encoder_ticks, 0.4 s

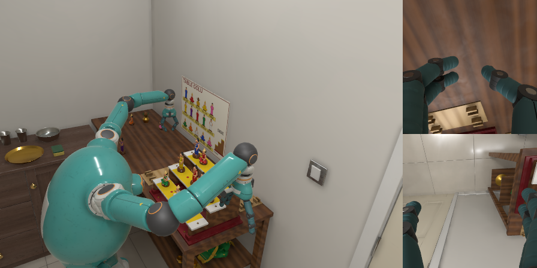R joints 126 92 -80 80 109 -115 -85, 440 -442 1205, 1 1 -100, -24 97 0, 126, tips 0 -75 145, 12 75 146, -12 74 146. L joints 96 94 -88 56 -72 88 -24, 454 643 1000, 0 0 -100, 99 -12 0, 30, tips 0 24 146, 12 -23 147, -12 -23 146. Torso joints 453. Base. Camera 44 -1161 1907, 30 84 -45, 95 -31 5
3478,3096,1133,2959,3286,736,1084,126,0,-75,145,12,75,146,-12,74,146,3141,3120,1046,2690,1227,3051,1770,30,0,24,146,12,-23,147,-12,-23,146,453,0,0,2048

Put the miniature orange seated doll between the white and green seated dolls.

3478,3095,1132,2959,3286,736,1084,126,0,-76,145,12,74,146,-12,74,147,3126,3099,1044,2629,1233,3049,1763,30,0,24,146,12,-23,147,-12,-23,146,453,0,0,2048
